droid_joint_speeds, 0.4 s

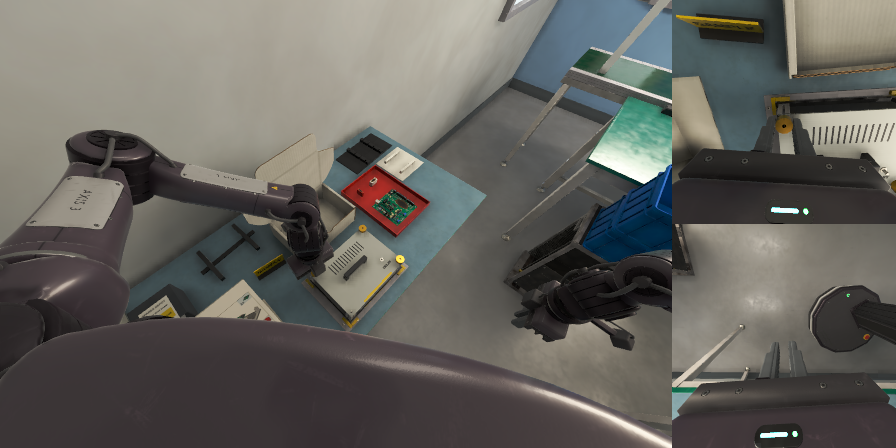R joints 95 92 -123 118 -65 -13 53, 308 -401 132, 0 1 -100, -87 49 1, 12. L joints 77 34 -112 109 -65 -19 28, 357 116 80, -1 0 -100, 72 -69 0, 24. Torso joints 845. Base. Head 10 58. Camera 122 9 741, 52 9 -85, 17 -99 0

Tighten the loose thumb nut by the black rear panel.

[0.00, 0.00, 0.00, -0.01, 0.01, 0.00, 0.00, 0.89, 0.24, -0.12, -0.30, 0.02, 0.19, 0.12, -1.97, 0.83, 0.001, 0.000, 0.000, 0.000, 0.00, 0.00]
